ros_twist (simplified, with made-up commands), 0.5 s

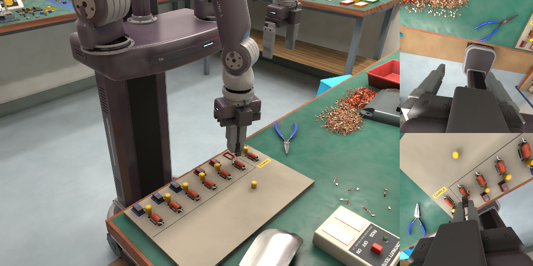R 387 -71 59, 1 0 -100, -42 -91 0, 11. L 288 216 202, -1 0 -100, 0 -100 0, 94. Base. Camera 819 -596 526, -61 58 -54, 69 72 -1

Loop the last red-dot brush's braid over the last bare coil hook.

right_twist: {linear: {x: -0.057, y: 0.009, z: -0.023}, angular: {x: 0.01, y: 0.01, z: 0.74}}
right_gripper: {position: 0.000}
left_twist: {linear: {x: 0.000, y: 0.000, z: 0.000}, angular: {x: 0.00, y: 0.00, z: 0.00}}
left_gripper: {position: 0.094}
cmd_vel: {linear: {x: 0.000, y: 0.000}, angular: {z: 0.000}}
